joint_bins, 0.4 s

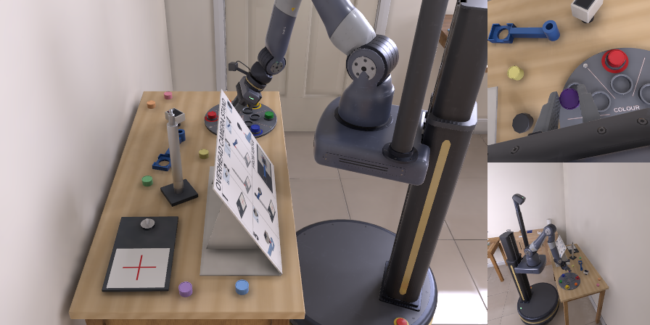R joints 12 50 117 123 27 20, 475 -4 75, 51 27 -81, 45 -89 -1, 28. Torso joints 518. Base. Camera -48 1255 898, 28 -75 -60, -94 -35 0

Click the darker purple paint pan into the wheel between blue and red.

132 133 129 140 130 116 0 128 128 128 128
